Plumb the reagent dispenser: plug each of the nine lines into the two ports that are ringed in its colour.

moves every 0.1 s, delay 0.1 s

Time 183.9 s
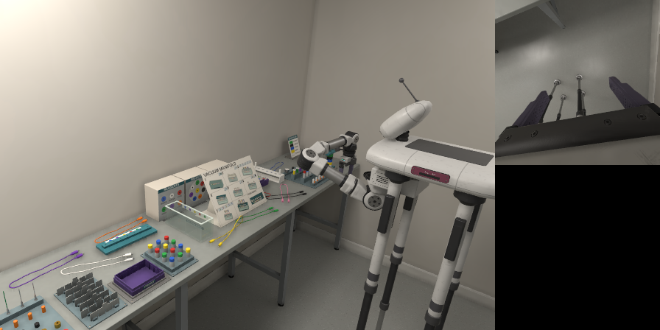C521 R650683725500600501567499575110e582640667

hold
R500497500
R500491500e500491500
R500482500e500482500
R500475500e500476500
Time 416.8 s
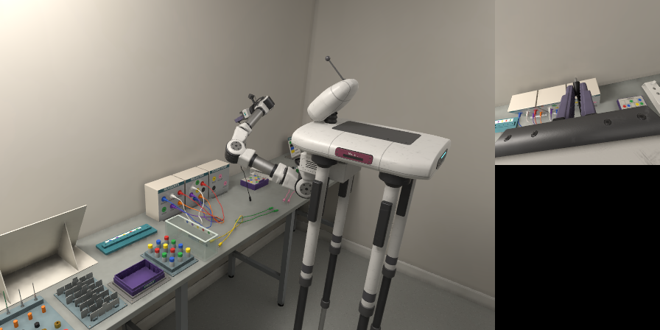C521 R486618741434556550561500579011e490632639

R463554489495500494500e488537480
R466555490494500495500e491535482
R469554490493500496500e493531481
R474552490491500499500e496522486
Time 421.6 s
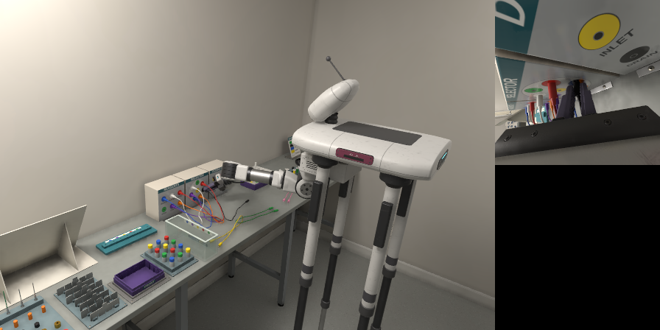C521 R447716727414552500543571556012e488652645

hold
hold
hold
hold
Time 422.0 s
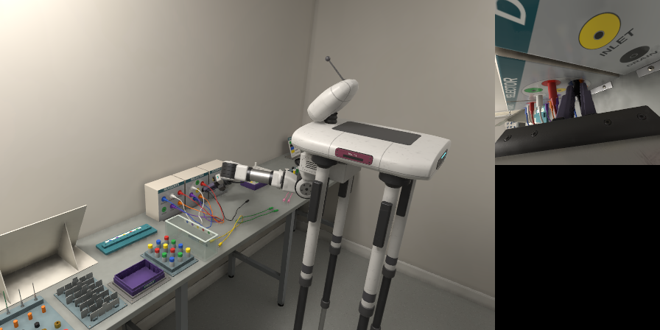C521 R447716727414552501543571556012e488652644

R499500501501501501500
R500500501501501501514
hold
hold
hold
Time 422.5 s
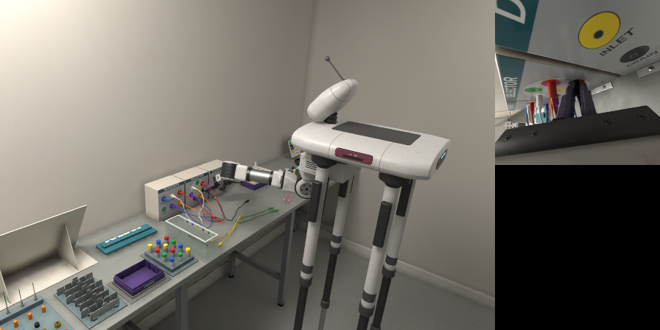C521 R447716727414551501543571556018e488652644

hold
hold
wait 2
R503497496500500500503
R509494492
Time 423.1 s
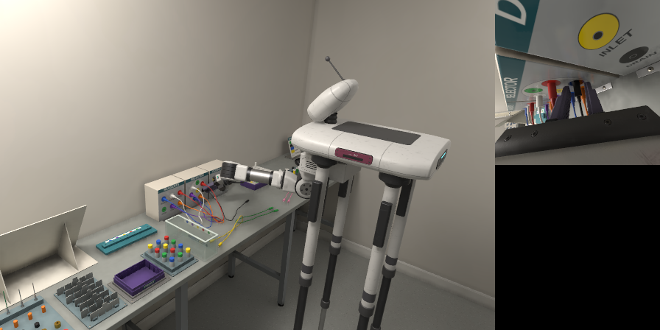C521 R447716727414551502543571556026e488652644

R517488485
R525484479500499499500
R528481476499493498500e501478497
R528480479499484496500e508472516
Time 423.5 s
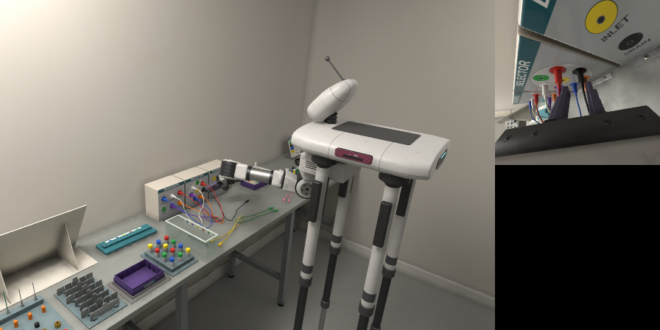C521 R456711720414552501543570557028e487645640

R523481488500470493500e516471536
R519484496500458490500e525473552
R516485502502450487500e530478556
R515484505504446487500e530488550
